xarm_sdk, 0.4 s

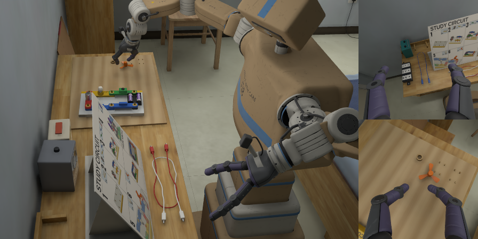R 474 -599 70, 22 -42 -88, -89 -46 0, 40, tips 0 -28 146, 0 28 146. L 324 443 328, 81 -4 -58, -14 -98 -13, 126, tips 0 75 146, 0 -74 147. Base. Camera 532 1069 1016, -15 -78 -60, -99 15 5
right.set_servo_cartesian([474.0, -599.5, 69.7, -179.7, -28.6, -62.8])
right.set_gripper_position(272)
right.move_thumb(0.0, -28.4, 145.7)
right.move_index(0.0, 28.5, 146.5)
left.set_servo_cartesian([323.7, 442.7, 327.6, -167.9, -53.3, -18.1])
left.set_gripper_position(850)
left.move_thumb(0.0, 74.6, 146.0)
left.move_index(0.0, -74.1, 146.5)
base.move(0.0, 0.0, 0.0)

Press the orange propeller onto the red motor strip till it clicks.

right.set_servo_cartesian([454.4, -640.0, 54.7, -180.0, -28.5, -70.9])
right.set_gripper_position(271)
right.move_index(0.0, 28.4, 146.5)
left.set_servo_cartesian([324.0, 442.7, 327.3, -168.0, -53.4, -18.0])
base.move(0.0, 0.2, 0.0)
